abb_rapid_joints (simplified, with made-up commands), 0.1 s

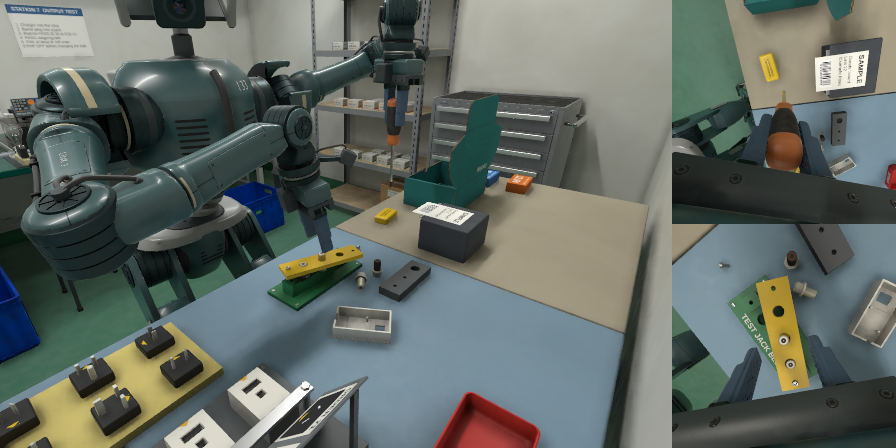R joints 78 20 -77 115 -102 92 23, 362 17 102, 7 20 -98, 94 -35 0, 56. L joints 138 71 -108 119 -62 106 120, 331 304 270, 0 -1 -100, 94 -34 0, 29. Torso joints 344. Base. Camera 775 -405 413, -59 68 -43, 76 65 -1
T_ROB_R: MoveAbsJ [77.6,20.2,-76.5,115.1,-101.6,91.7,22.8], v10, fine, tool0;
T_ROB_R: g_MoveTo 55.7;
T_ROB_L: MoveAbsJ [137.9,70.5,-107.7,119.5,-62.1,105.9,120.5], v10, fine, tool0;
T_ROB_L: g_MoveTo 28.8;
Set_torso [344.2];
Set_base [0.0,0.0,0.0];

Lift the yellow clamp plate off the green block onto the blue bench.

T_ROB_R: MoveAbsJ [75.9,20.2,-78.1,114.9,-104.0,90.2,22.6], v100, fine, tool0;
T_ROB_L: g_MoveTo 0.0;
Set_base [-0.2,-0.1,0.0];
